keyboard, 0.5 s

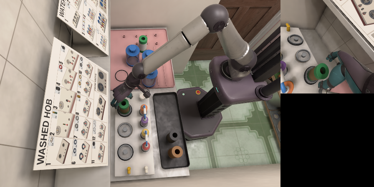R -63 892 316, 0 100 0, -84 0 -54, 81, tips 15 -1 125, 23 94 126, 6 95 126, -10 40 66, -21 39 59. Base. Camera 1881, 3 92 38, 100 -3 0

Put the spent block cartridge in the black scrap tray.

> f16 x8 thumb 0 4 0 index 0 -4 0 middle 0 -4 0
